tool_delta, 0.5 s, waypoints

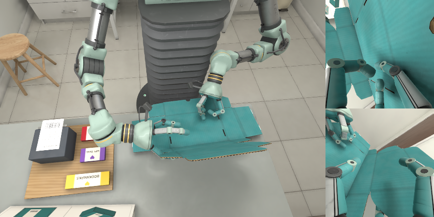R 60 559 186, 98 17 -1, 6 -42 -90, 101, tips 0 -58 147, 50 29 147, -52 29 147. L 176 681 313, -26 57 -78, -33 71 63, 13, tips 0 -5 144, 16 -9 109, -16 -10 108. Base. Camera 697, 1 89 46, 100 -1 0

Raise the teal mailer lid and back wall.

R517427490500500455484t500499500i500500500m507495500 L495506506499499501509t500525509i500499500m500500500 B500500500
